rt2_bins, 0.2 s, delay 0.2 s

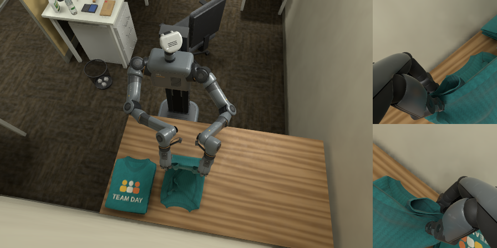R 676 107 246, 2 7 -100, 100 9 3, 1, tips 17 37 123, 24 54 125, 6 55 124, -13 49 121. L 678 296 244, 3 -8 -100, -99 12 -4, 0, tips 16 -35 124, 24 -51 125, 6 -52 125, -13 -48 122. Base. Camera 980 262 1557, -41 -7 -91, -16 99 0

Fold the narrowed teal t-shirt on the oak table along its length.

0 129 128 127 128 128 128 255 128 128 128 128 128 128 128 128 128 128 128 128 129 128 127 128 128 128 255 128 128 128 128 128 128 128 128 128 128 128 128 128 128 128
